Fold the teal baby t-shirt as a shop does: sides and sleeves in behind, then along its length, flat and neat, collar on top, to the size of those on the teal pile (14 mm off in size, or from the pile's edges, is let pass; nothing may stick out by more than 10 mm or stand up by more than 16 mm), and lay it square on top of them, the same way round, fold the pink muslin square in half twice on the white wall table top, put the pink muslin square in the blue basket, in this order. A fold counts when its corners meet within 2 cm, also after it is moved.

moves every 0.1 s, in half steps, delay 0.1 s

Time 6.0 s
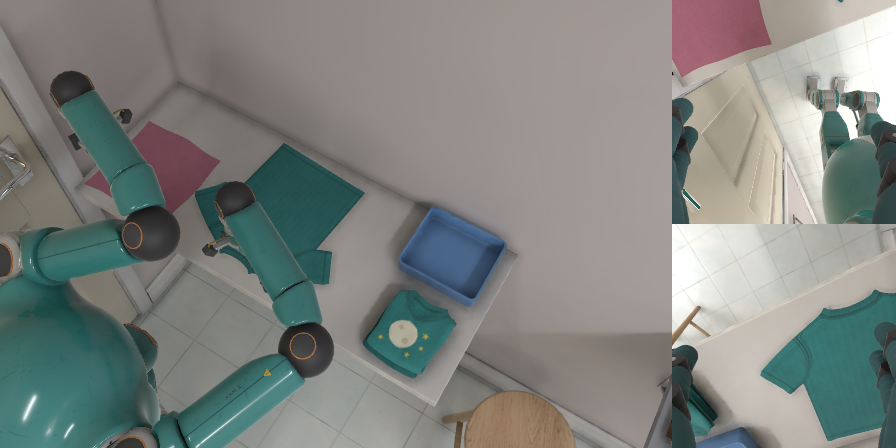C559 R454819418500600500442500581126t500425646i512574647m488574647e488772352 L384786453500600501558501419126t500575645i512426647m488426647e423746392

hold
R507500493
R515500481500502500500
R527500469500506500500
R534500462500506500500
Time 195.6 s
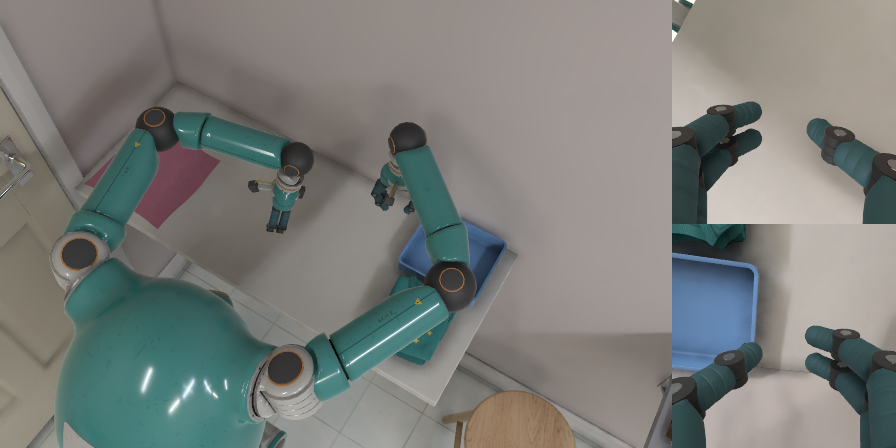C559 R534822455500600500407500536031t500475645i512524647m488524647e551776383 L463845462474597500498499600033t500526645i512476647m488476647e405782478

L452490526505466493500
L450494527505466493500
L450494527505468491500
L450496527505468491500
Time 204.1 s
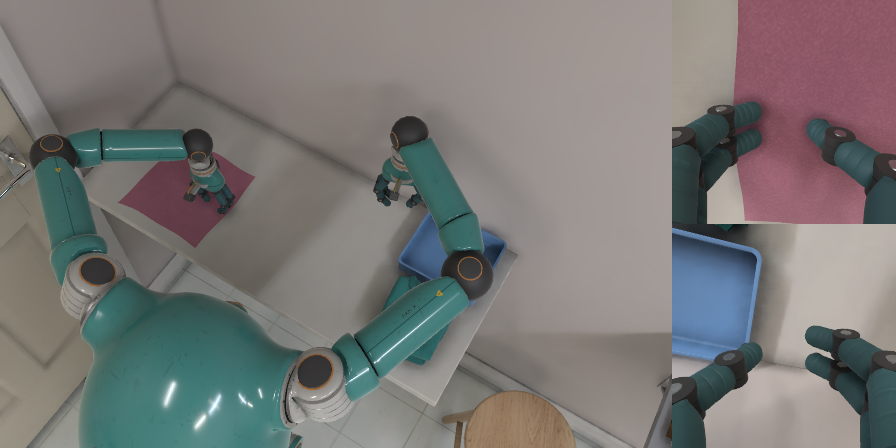C559 R535822459500600500404500528031t500475645i512524647m488524647e559776389 L425866483501600500415501552033t500526645i512476647m488476647e353789463

L559504466
L561504465
L563504465498500498500t500499500
L563504463
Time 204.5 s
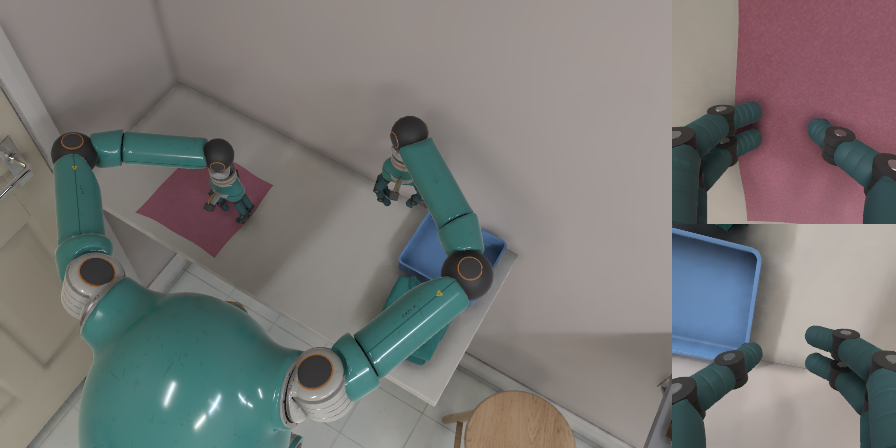C559 R535822459500600500404500528031t500475645i512524647m488524647e559776389 L437866476501600500415501552034t500526645i512476647m488476647e362792467

L563504463e557508513
L561504465e559506511
L561504465
L559504466
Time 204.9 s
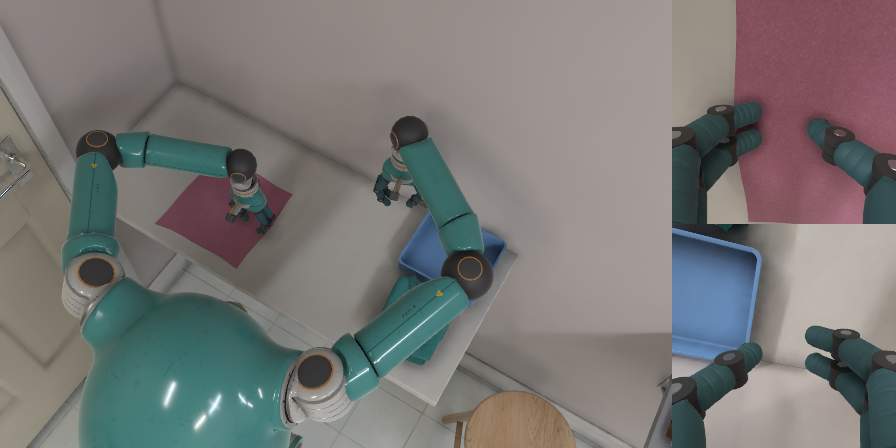C559 R535822459500600500404500528031t500475645i512524647m488524647e559776389 L450866469501600499415501552033t500526645i512476647m488476647e374793470

L558504468t500499501
L556504470
L554504471
L550504471t500499500
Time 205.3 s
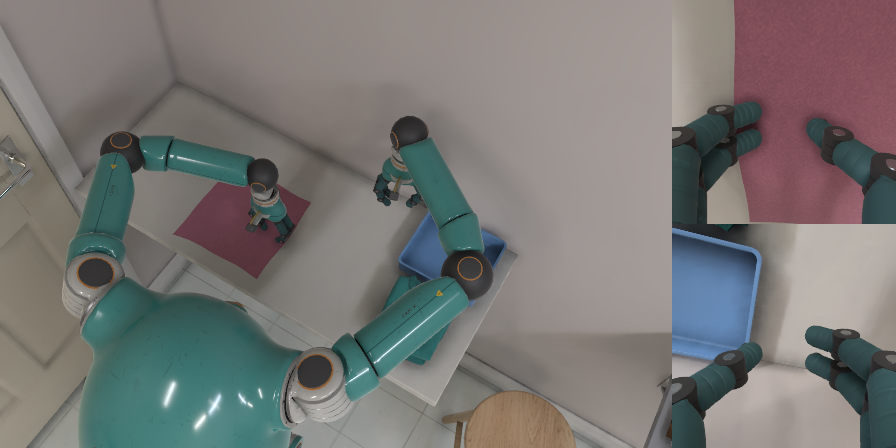C559 R535822459500600500404500528031t500475645i512524647m488524647e559776389 L462866463501600500415501552033t500526646i512476647m488476647e386795470

L548506472
L545506476
L541504477
L535504480e536500494
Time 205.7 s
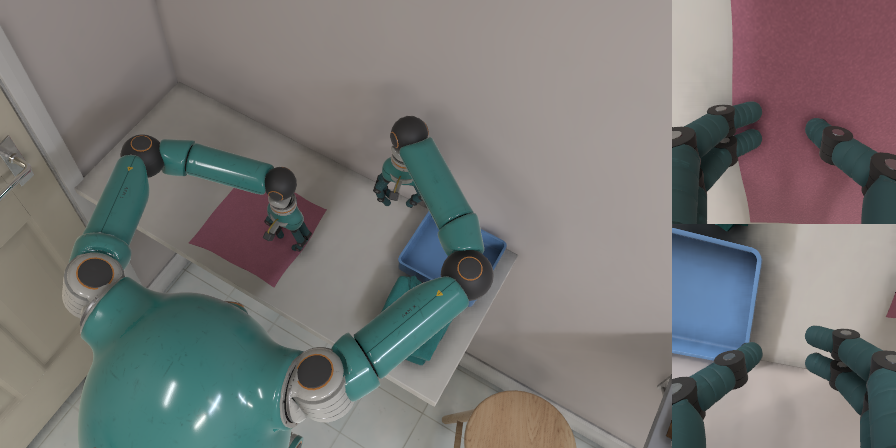C559 R535822459500600500404500528031t500475645i512524647m488524647e559776389 L472866457501600500415501552032t500525646i512476647m488476647e397797470

L531504481498500500500
L528504483
L524504486
L515504493t500501500
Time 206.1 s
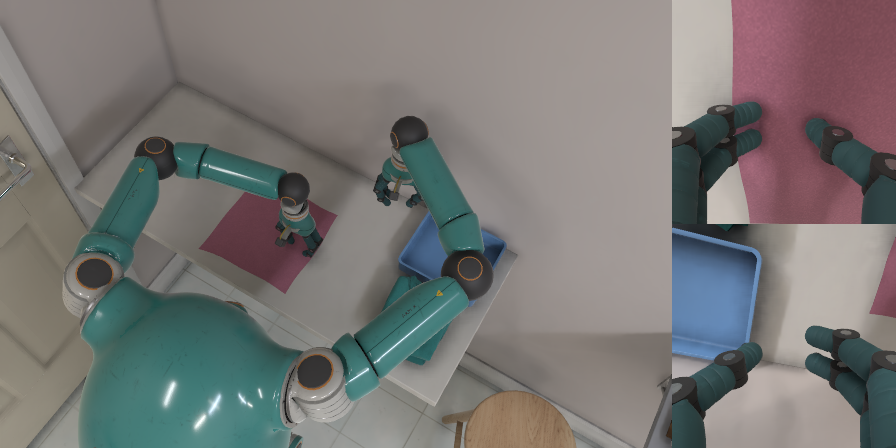C559 R535822459500600500404500528031t500475645i512524647m488524647e559776389 L478866454501600499415501552032t500525646i512476647m488476647e404797468

hold
L500504500
hold
R498500502i500499500m500499500 L500502500t500499500i500501500m500501500
R487502508500502500500t500504499i500497499m500496499 L500492500t500495499i500504499m500504499
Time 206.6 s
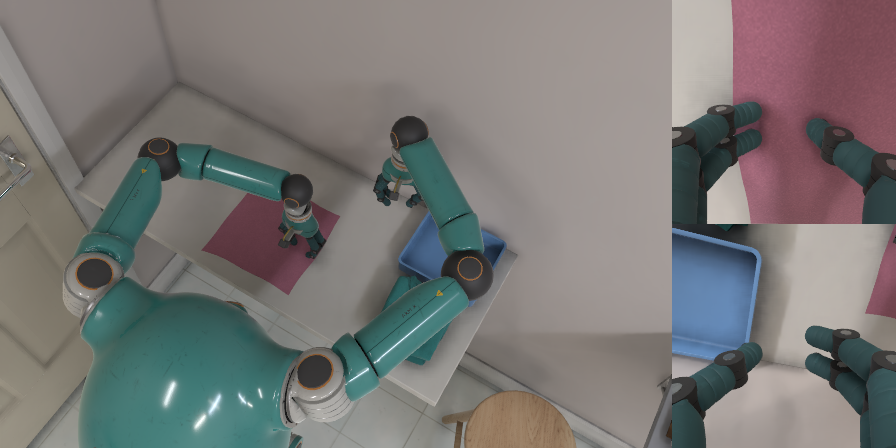C559 R535822459500600500404500528031t500475645i512524647m488524647e559776389 L480866453501600499415501552033t500525645i512476647m488476647e406797468

R472504515500504500500t500501500i500499500m500499500 L500480500t500499500i500501500m500501500
R461504521500504500500t500505499i500496499m500496499 L498472500t500493498i500506499m500506499
R455506522500504500500t500499500i500501500m500501500 L496472501t500501500i500500501m500500501
R451508524500506500500 L494470499i500499500m500499500
